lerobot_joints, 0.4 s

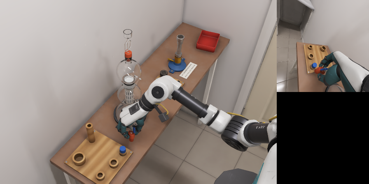R joints 23 23 87 -128 81 136, 509 -185 888, 1 5 -100, 70 71 5, 17, tips 15 28 124, 24 61 125, 6 60 125, -10 42 56, -22 41 51. Torso joints 366. Base. Camera 136 396 1872, 34 -58 -74, -86 -50 0
{"j1.pos": 22.5, "j2.pos": 23.3, "j3.pos": 86.6, "j4.pos": -128.2, "j5.pos": 80.6, "j6.pos": 135.7, "grip.pos": 18, "thumb_x.pos": 14.6, "thumb_y.pos": 28.2, "thumb_z.pos": 123.8, "index_x.pos": 23.9, "index_y.pos": 60.9, "index_z.pos": 125.4, "middle_x.pos": 6.0, "middle_y.pos": 60.3, "middle_z.pos": 124.8, "ring_x.pos": -10.4, "ring_y.pos": 42.1, "ring_z.pos": 55.9, "little_x.pos": -22.0, "little_y.pos": 41.1, "little_z.pos": 51.1, "t1.pos": 365.6, "forward.pos": 0.0, "left.pos": 0.0, "turn_left.pos": 0.0}

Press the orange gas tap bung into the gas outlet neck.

{"j1.pos": 20.9, "j2.pos": 38.6, "j3.pos": 81.7, "j4.pos": -110.1, "j5.pos": 76.5, "j6.pos": 144.8, "grip.pos": 3, "thumb_x.pos": 15.9, "thumb_y.pos": 41.2, "thumb_z.pos": 120.4, "index_x.pos": 22.7, "index_y.pos": 53.8, "index_z.pos": 123.2, "middle_x.pos": 5.5, "middle_y.pos": 54.3, "middle_z.pos": 122.5, "ring_x.pos": -10.7, "ring_y.pos": 42.4, "ring_z.pos": 55.7, "little_x.pos": -21.5, "little_y.pos": 41.1, "little_z.pos": 51.0, "t1.pos": 365.6, "forward.pos": 0.0, "left.pos": 0.1, "turn_left.pos": 0.0}
